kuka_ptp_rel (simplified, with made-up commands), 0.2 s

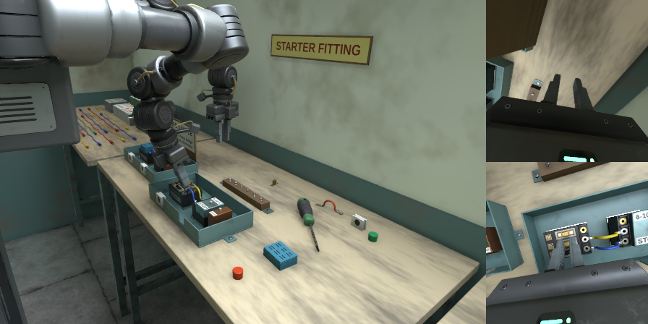R joints 89 -22 -118 104 -73 -26 29, 377 80 886, 34 5 -94, 14 -99 0, 11. L joints 100 25 -124 86 -61 10 -97, 576 251 937, 0 1 -100, 93 36 1, 26. Torso joints 802. Camera 125 -730 1272, 44 82 -36, 88 -47 2

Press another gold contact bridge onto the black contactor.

R: GRIP(22.0)
